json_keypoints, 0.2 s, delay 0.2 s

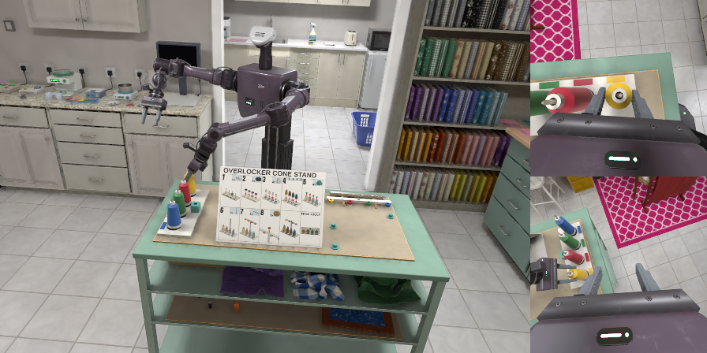R 607 -290 1159, 55 15 -82, 26 -97 0, 61. L 580 -75 924, 17 -47 -87, -94 -33 0, 47. Base. Camera 1781 1126 1808, -75 -48 -46, -55 83 4
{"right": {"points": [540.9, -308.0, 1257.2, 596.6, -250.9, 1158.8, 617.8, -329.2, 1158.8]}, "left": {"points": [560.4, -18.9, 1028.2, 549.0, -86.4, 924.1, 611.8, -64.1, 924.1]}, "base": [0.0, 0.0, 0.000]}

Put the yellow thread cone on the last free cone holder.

{"right": {"points": [541.0, -307.7, 1257.2, 596.7, -250.7, 1158.7, 617.9, -329.1, 1158.8]}, "left": {"points": [560.6, -18.7, 1027.7, 542.7, -88.5, 923.7, 618.6, -61.6, 923.7]}, "base": [-0.1, 0.0, 0.000]}
